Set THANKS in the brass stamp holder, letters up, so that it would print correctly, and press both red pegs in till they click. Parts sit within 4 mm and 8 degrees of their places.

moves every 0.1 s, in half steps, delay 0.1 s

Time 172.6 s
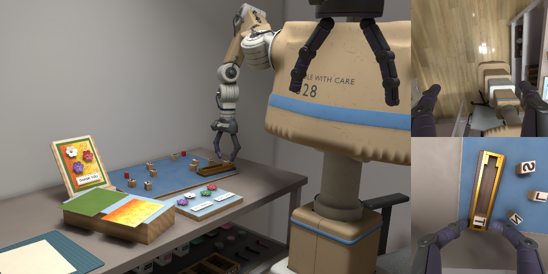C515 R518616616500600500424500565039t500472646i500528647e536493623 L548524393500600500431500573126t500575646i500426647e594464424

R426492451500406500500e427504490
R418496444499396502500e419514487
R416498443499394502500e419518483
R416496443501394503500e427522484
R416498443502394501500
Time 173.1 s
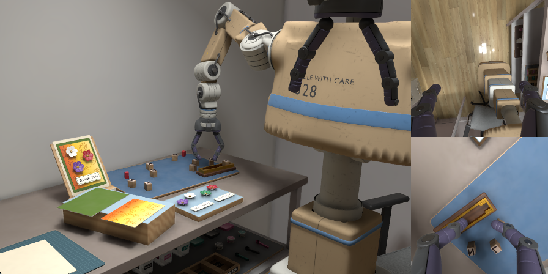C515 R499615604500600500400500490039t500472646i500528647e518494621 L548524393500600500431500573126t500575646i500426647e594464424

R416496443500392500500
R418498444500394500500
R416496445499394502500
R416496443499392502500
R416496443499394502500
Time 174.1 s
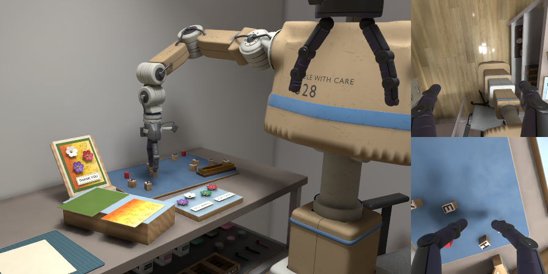C515 R454615576500600499543499410039t500472646i500528647e488515606 L548524393500600500431500573126t500575646i500426647e594464424

R446512463502428501500
R464514476501450503500
R485508490501476503500
hold
hold
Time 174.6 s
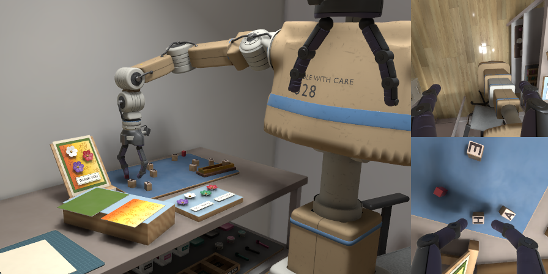C515 R441618567500600500585499447039t500472646i500528647e480526596 L548523393500600500431500573126t500575646i500426647e594464424

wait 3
R502498501
hold
R502498501
hold
hold
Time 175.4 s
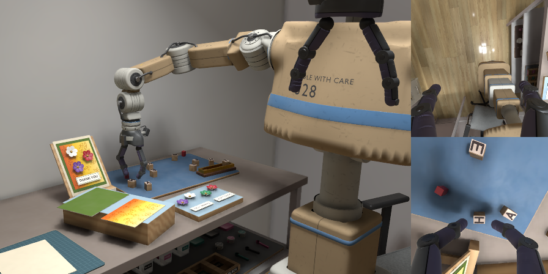C515 R441619567500600500585500447039t500472646i500528647e480526596 L548524393500600500431500573126t500575646i500426647e594464424

hold
R503510499500498500500t500505500i500495500
R501522498
R501522498t500505500i500495500
R503516499t500505500i500495500
Rt500505500i500495500
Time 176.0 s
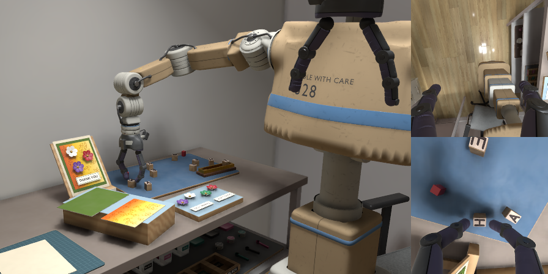C515 R440622567500600500585500448030t500477646i500523647e479528595 L548524393500600500431500573126t500575646i500426647e594464424

R504500501t500505500i500495500
Rt500505500i500495500
Rt500501500i500499500
Rt500504498i500494498
Rt500507497i500488496
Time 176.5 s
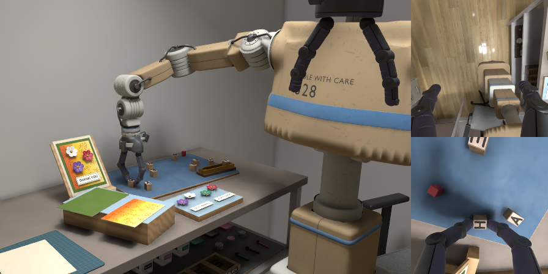C515 R440624567500600500585500448020t500482647i500519647e479529595 L548523393500600500431500573126t500575646i500426647e594464424

R503494499t500508497
R504484500
R509472503i500490497
R526458516500502500500t500507498
R547452528500506500500t500506498i500491497
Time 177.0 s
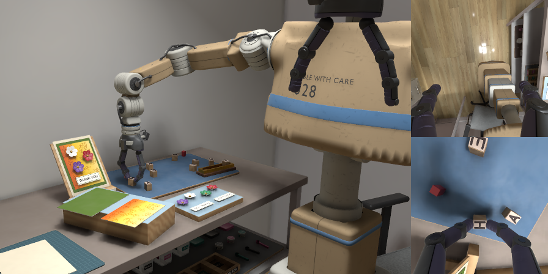C515 R441620568500600500585500448018t500483646i500518647e481525597 L548524393500600500431500573126t500575646i500426647e594464424

R574460547500510500500
R595474559500512500500
R606486565498514499500
R612492567498516499500
R610496566498516499500e558436532
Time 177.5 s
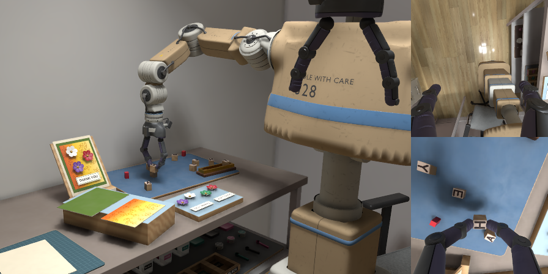C515 R460613579499600501580501441018t500483646i500518647e491509609 L548523393500600500431500573126t500575646i500426647e594464424

R611498569499514497500
R607498568499514497500
R607496568500514500500
R609496568500516500500
R609496568498514499500e563468519
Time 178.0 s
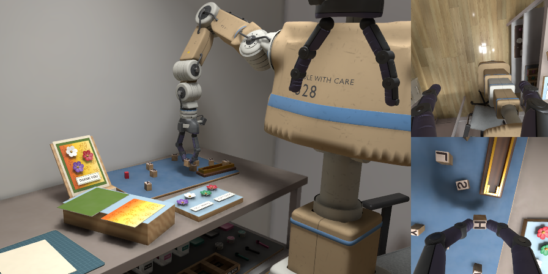C515 R488613596500600500572500430018t500483646i500518647e506494615 L548524393500600500431500573126t500575646i500426647e594464424

R603498566498514499500
R599500562500514500500
R576502547501510498500
R551502530501506498500
R527500514
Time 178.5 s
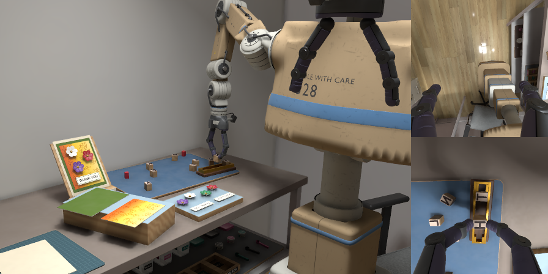C515 R514614612500600500563500422018t500483646i500518647e521488619 L548524393500600500431500573126t500575646i500426647e594464424

hold
R504498501
hold
Ri500489496
R502500501t500510497i500484494
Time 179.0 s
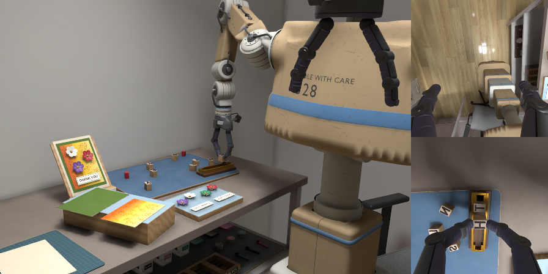C515 R515614613500600500562500422018t500483646i500518647e522488619 L548524393500600500431500573126t500575646i500426647e594464424

R504504501500502500500t500511496
R504506501i500483494
R502508501
R502508501
R502510501
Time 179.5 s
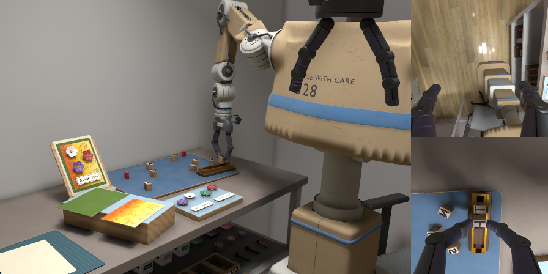C515 R515616614500600500561500421018t500483646i500517647e521490620 L548524393500600500431500573126t500575646i500426647e594464424

R504510500
R504508500
R504508500
R502510501
R502510501
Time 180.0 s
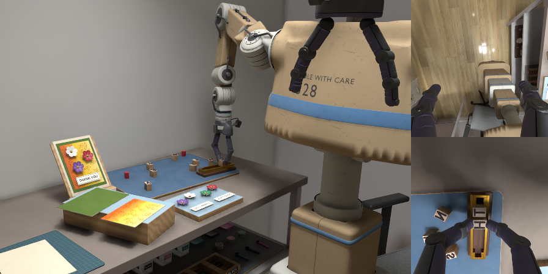C515 R516619614501600500561500421018t500483646i500517647e520493621 L548524393500600500431500573126t500575646i500426647e594464424

R504508501
R506504502
hold
hold
Ri500484494
Rt500505498i500492497
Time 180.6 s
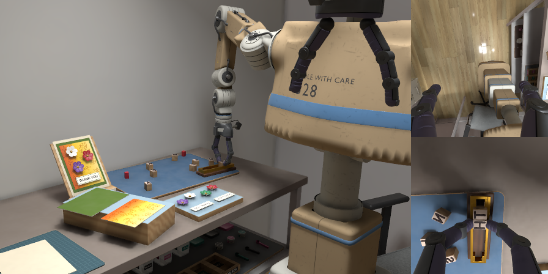C515 R516621614500600500561500421018t500483646i500517646e519495621 L548524393500600500431500573126t500575646i500426647e594464424

R503496499t500499500i500500501
Rt500498500i500502500
R504496501t500496500i500504500
R504492501t500490500i500510499
R503488499
R501482498t500494500i500506500
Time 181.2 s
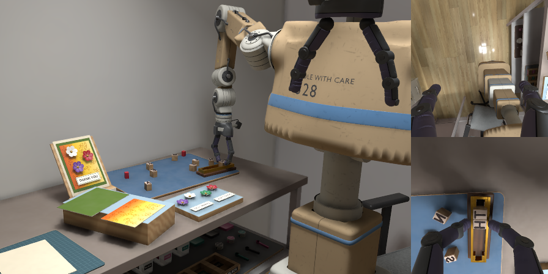C515 R516620614500600500561500421032t500475646i500524647e520494621 L548524393500600500431500573126t500575646i500426647e594464424

R497478497t500499500
R481476482499502502500
R461478462499504502500e486488491
R433484439500506500500e462502488
R414492421500506500500e442518485
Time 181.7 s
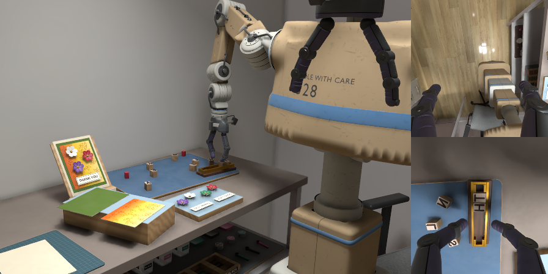C515 R510615609500600500560500420039t500472646i500528647e519490619 L548524393500600500431500573126t500575646i500426647e594464424

R402496413500506500500e429532480
R400498412500508500500e430542481
R400498412500508500500e433552479
R401496410499508502500e434562476
R401496410499508502500e436572472
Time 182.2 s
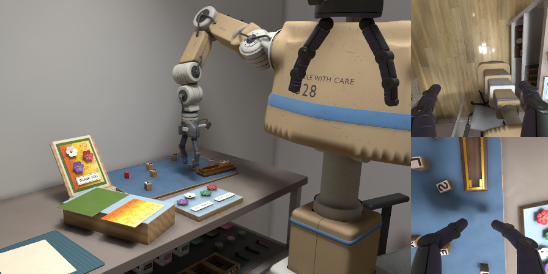C515 R481615585501600500554499416039t500472646i500528647e500501614 L548524393500600500431500573126t500575646i500426647e594464424

R399496411499508502500e432578460
R403502415502506501500
R410508420502506501500
R435514440
R459516461499504502500
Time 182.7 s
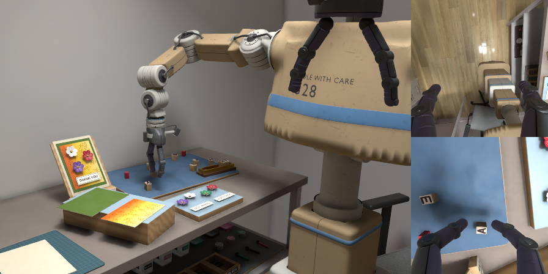C515 R458616565501600500549499413039t500472646i500528647e486517605 L548524393500600500431500573126t500575646i500426647e594464424

R483510483
hold
hold
hold
R502510501t500505500i500495500
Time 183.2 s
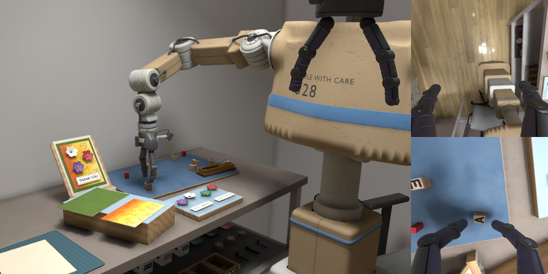C515 R454619562500600499548500412039t500472646i500528647e482523600 L548523393500600500431500573126t500575646i500426647e594464424

R500522500500498500500
R502522501t500506500i500495500
R502514501t500505500i500495500
R504506501t500505500i500495500
Rt500505500i500495500
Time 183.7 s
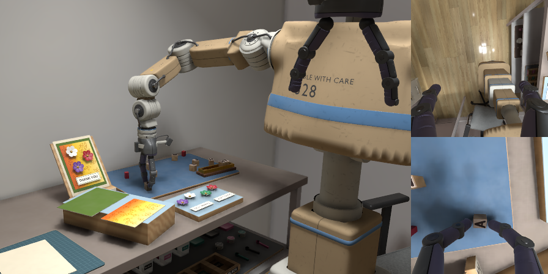C515 R454624562500600500549499413025t500479646i500521647e482525599 L548524393500600500431500573126t500575646i500426647e594464424

Rt500505500i500495500
Rt500501500i500499500
R503496499t500504498i500493497
R504486500t500508496i500488495
R508472503
R523458519502498501500i500490497
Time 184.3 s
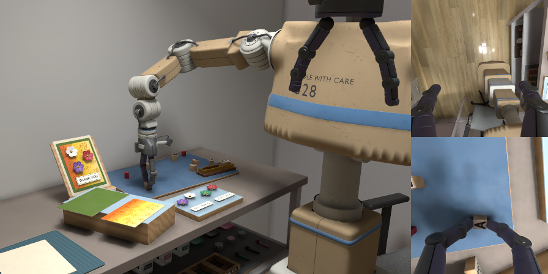C515 R454623562500600499549499413019t500483646i500518646e482525599 L548524393500600500431500573126t500575646i500426647e594464424

R542450535500496500500t500507498
R566458557500494500500t500506498i500491497
R585472574500494500500
R595486582500494500500i500491497e561426544
R598492581498492499500e563432536
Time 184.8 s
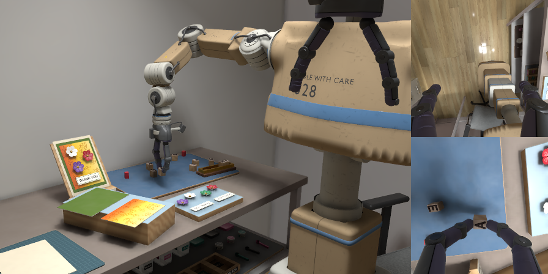C515 R467614573499600500552501415018t500483646i500518646e491510609 L548523393500600500431500573126t500575646i500426647e594464424

R598496581498492499500i500492497e564438530
R597496583501492498500e562442523
R598498586501494498500t500505498e563450519
R597498583500494500500
R596498580500492500500
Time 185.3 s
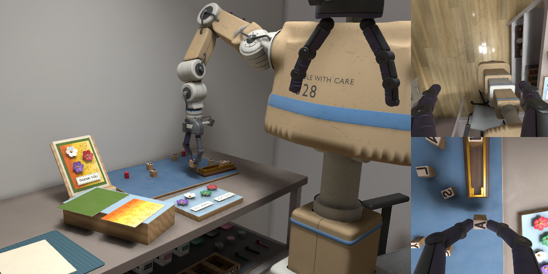C515 R492613594500600500558500418019t500483646i500518646e508494616 L548524393500600500431500573126t500575646i500426647e594464424

R588498573500492500500i500492498
R566500557
R544502538500498500500
R523500517
hold
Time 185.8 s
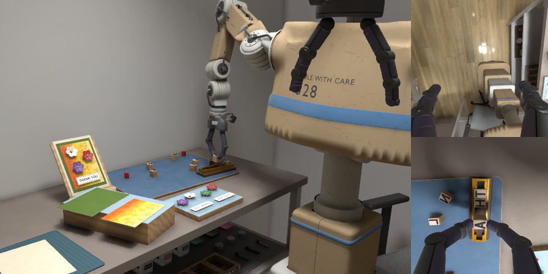C515 R511614610500600500561500421019t500483646i500518646e520488619 L548524393500600500431500573126t500575646i500426647e594464424

R504498501
R502498501
Rt500507498i500490497
R503502499500498500500t500510496i500485494
R504506501t500511496i500484494
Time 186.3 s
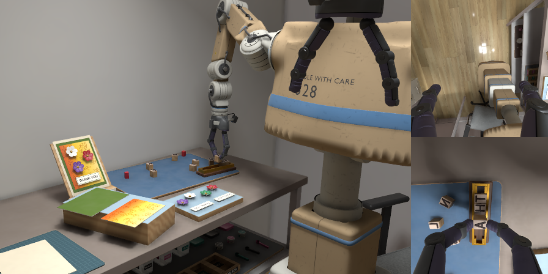C515 R512614611500600500561500421018t500483646i500518646e521488619 L548524393500600500431500573126t500575646i500426647e594464424

R504508501
R504508501
R504508501
R503508499
R503510499
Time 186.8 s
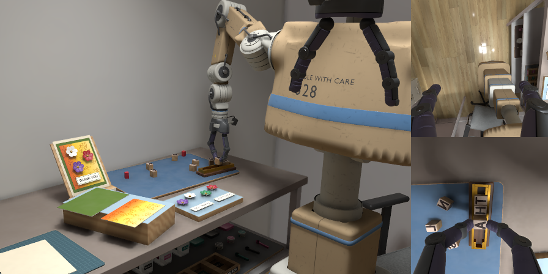C515 R512617611500600500562500422018t500483645i500518646e520491620 L548524393500600500431500573126t500575646i500426647e594464424

R503510499
R502508501e500514506
R504508501
R504508501
R506508502
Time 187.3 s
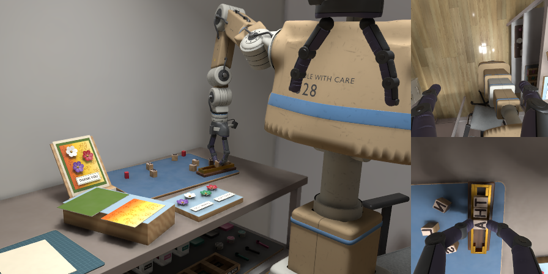C515 R512620611500600500562500422018t500483645i500518646e519494621 L548524393500600500431500573126t500575646i500426647e594464424

R506504502
R504500501
hold
hold
Rt500507498i500488496
Rt500502499i500497499
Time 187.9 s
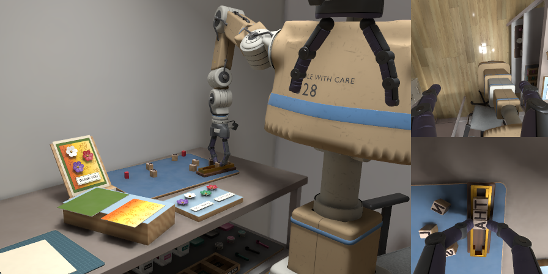C515 R512621611500600500562500422018t500483645i500518646e519495621 L548524393500600500431500573126t500575646i500426647e594464423

R504496501t500499500i500501500
R504494501t500497500i500504500
R503492499t500494500i500505500
R503490499t500490500i500509500
R502482501t500492500i500506500
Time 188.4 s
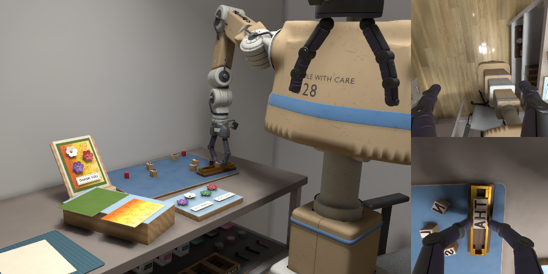C515 R513620611500600500562500422030t500476646i500524646e519494621 L548524393500600500431500573126t500575646i500426647e594464424

R500476504500504500500
R495476519500518500500t500499500
R488478538500534500500
R477490562500550500500
R473504573500560500500
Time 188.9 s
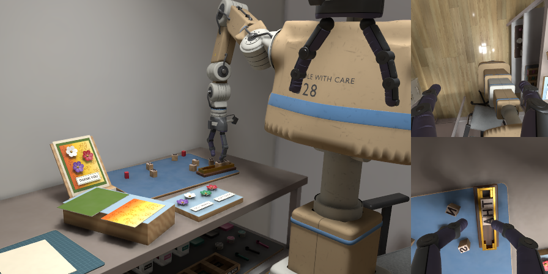C515 R511615617500600500548500413038t500472646i500527646e521490620 L548524393500600500431500573126t500575646i500426647e594464423

R476516564499552502500
R487516542499536502500
R495510519500518500500
hold
hold
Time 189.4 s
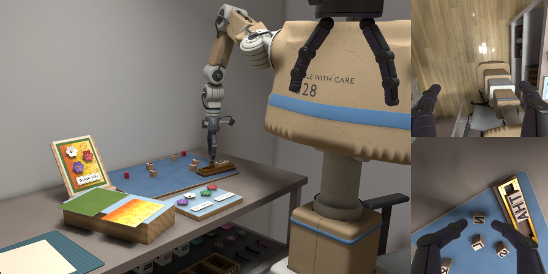C515 R506619629500600500517499401038t500472646i500527646e521494622 L548524393500600500431500573126t500575646i500426647e594464423

hold
R501508503500502500500t500505500i500496500
R501520503500504500500
R501522503t500505500i500496500
R500516500t500505500i500496500
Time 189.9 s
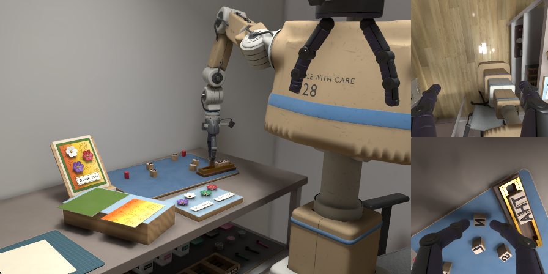C515 R506622629500600500515500401031t500476646i500524646e520496622 L548524393500600500431500573126t500575646i500426647e594464423

R503506499t500505500i500496500
R503500499t500505500i500496500
Rt500505500i500496500
Rt500505500i500496500
Rt500502499i500497499
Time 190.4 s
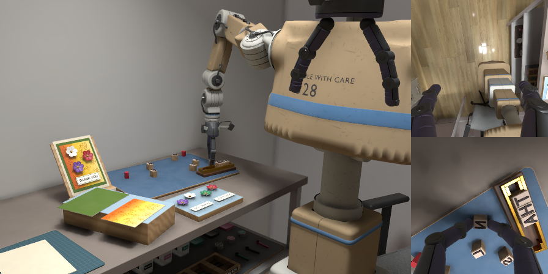C515 R506624629500600500515500401021t500483646i500520647e519499622 L548524393500600500431500573126t500575646i500426647e594464423

Rt500504498i500492497
R504496500t500507497i500488496
R503486499t500506498i500490497
R504472495499496502500t500506498e514478497
R506458477499482502500e515466493
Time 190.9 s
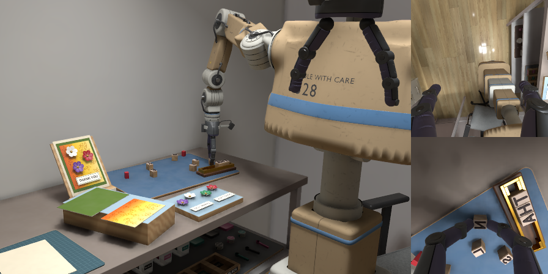C515 R506622629500600500515500401019t500483646i500519646e519498622 L548524393500600500431500573126t500575646i500426647e594464423

R509452452500466500500i500492497e509456486
R514460426500448500500i500492498
R516474412500438500500
R513488426500446500500t500505498
R510498450500462500500
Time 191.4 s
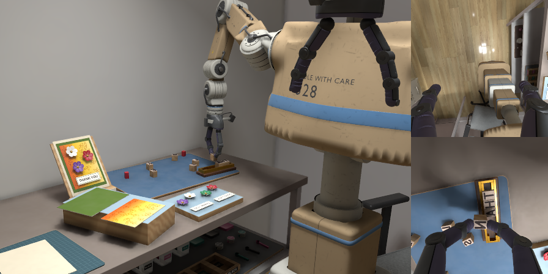C515 R508613613500600500552500415019t500483646i500519646e521489619 L548524393500600500431500573126t500575646i500426647e594464424

R506502477
R505500493497494501500
hold
R502496501500500500500
hold
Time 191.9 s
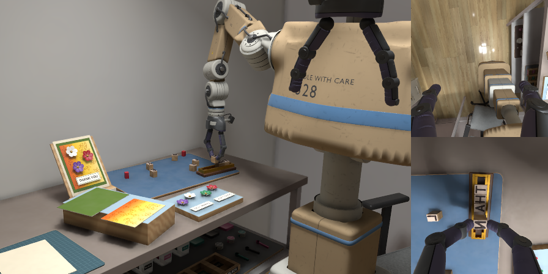C515 R509614608500600499563500422019t500483646i500519646e519489619 L548524393500600500431500573126t500575646i500426647e594464424

hold
Rt500506498i500490497
R504502500t500510496i500485494
R504506500
R504508501t500511496i500484494
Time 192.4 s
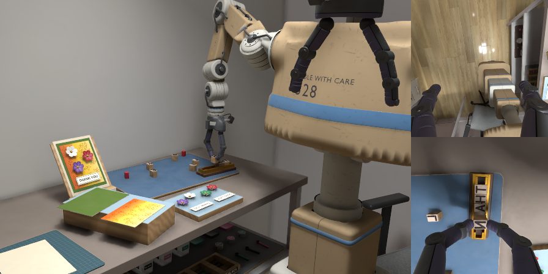C515 R509614608500600500563500422018t500483646i500518646e518489619 L548524393500600500431500573126t500575646i500426647e594464424

R502508501
R502508501
R502510501
R504510500
R504508500
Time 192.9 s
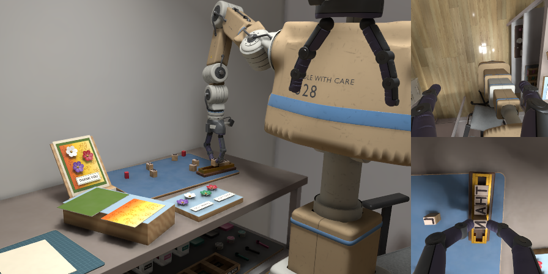C515 R509617608500600500562500422018t500484646i500518646e517492619 L548524393500600500431500573126t500575646i500426647e594464424

R504508501
R502508501
R502510501
R504508501
R506506502
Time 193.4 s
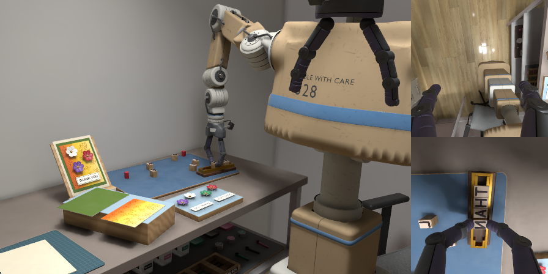C515 R509620609500600500563500422018t500484646i500518646e515495620 L548524393500600500431500573126t500575646i500426647e594464424

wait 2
Rt500509497i500488496
R504496500t500503499i500495499
Rt500499500i500501500
R502494501t500497500i500503500
R502492501t500495500i500505500
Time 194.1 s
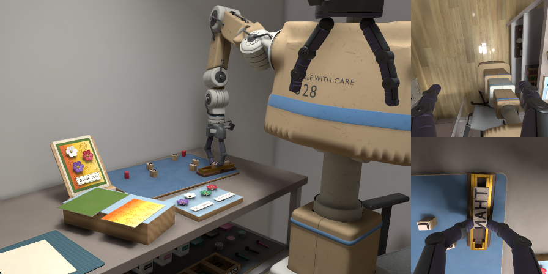C515 R509621609500600500563500422020t500483646i500519647e515495620 L548524393500600500431500573126t500575646i500426647e594464424

R503490499t500490500i500509500
R503484499500502500500i500507500
R499476502500506500500t500495500i500504500
R489474513500524500500
R474478524500546500500e513486500
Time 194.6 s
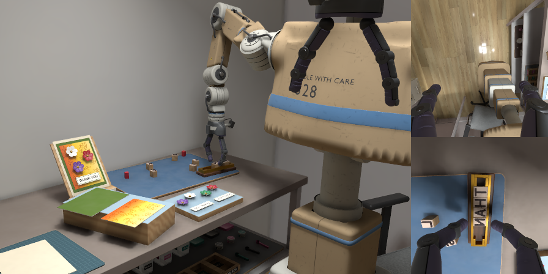C515 R509618609500600500561500421038t500472646i500527647e516492619 L548524393500600500431500573126t500575646i500426647e594464424

R456486537500572500500e508498503
R443492549500594500500e500510504
R437498555500608500500
R435498555500610500500
R433498554500610500500
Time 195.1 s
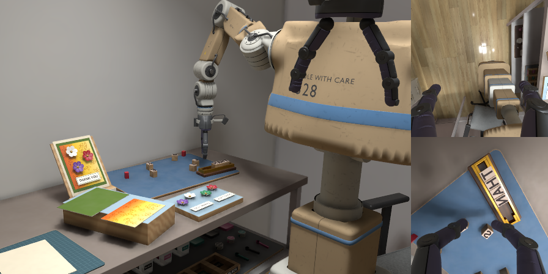C515 R497615619501600500499500400038t500472646i500527647e518492620 L548524393500600500431500573126t500575646i500426647e594464424

R436496553502608501500
R437496554502610501500
R437498554500608500500
R438504552500606500500
R441508549502598501500
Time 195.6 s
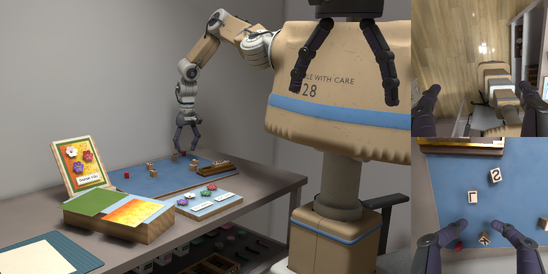C515 R480615633500600499416500446038t500472646i500527647e513501621 L548524393500600500431500573126t500575646i500426647e594464424

R456512539502576501500
R471514526502550501500
R489508513502524501500
hold
hold
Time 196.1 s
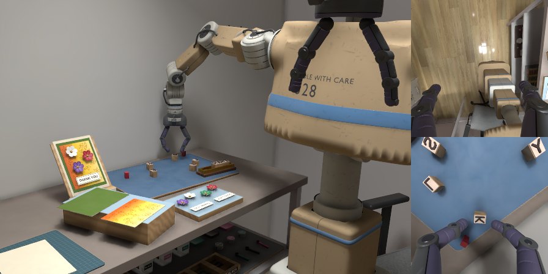C515 R469619642501600500400501502038t500472646i500527647e506510619 L548524393500600500431500573126t500575646i500426647e594464423

hold
R503510499t500505500i500495500
R503522497500502500500
R503524497t500505500i500495500
R503516499t500505500i500495500
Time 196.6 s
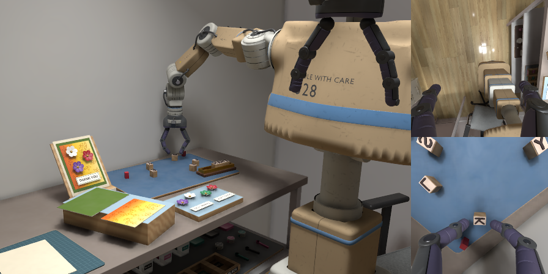C515 R470621642500600500400500502032t500476646i500524647e505512619 L548524393500600500431500573126t500575646i500426647e594464424

Rt500505500i500495500
Rt500505500i500495500
R504496501t500505500i500495500
Rt500501500i500499500
Rt500504498i500493497
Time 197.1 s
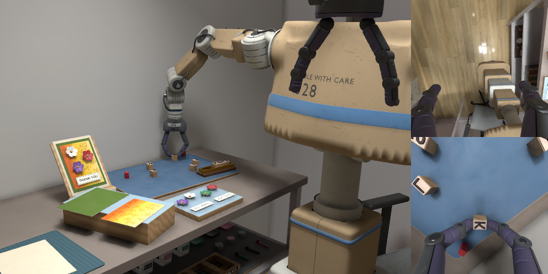C515 R469624642500600500400500503020t500482646i500519647e504514619 L548524393500600500431500573126t500575646i500426647e594464424

R503486499500498500500t500507497i500487495
R506472496499494502500i500488496
R518458487499478502500i500490497
R531452475500454500500i500491497e534454511
R543456458500426500500t500506498e539452510
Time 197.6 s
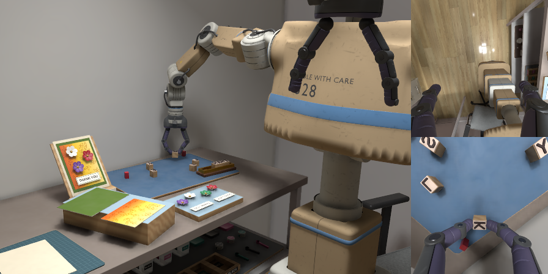C515 R471619641500600500400500496018t500482646i500518646e507510620 L548524393500600500431500573126t500575646i500426647e594464424

R554470446500404500500i500492497e537448505
R560484441500394500500
R563494440500392500500
R563496438498390499500
R563496438498390499500
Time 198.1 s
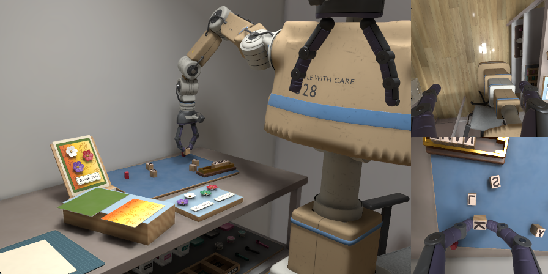C515 R484613628500600501435500424019t500482646i500518646e516497621 L548524393500600500431500573126t500575646i500426647e594464424

R565498441500390500500t500505498i500492498
R565498439500390500500e506482496
R560498441498394499500
R554498447498404499500
R544500461498426499500
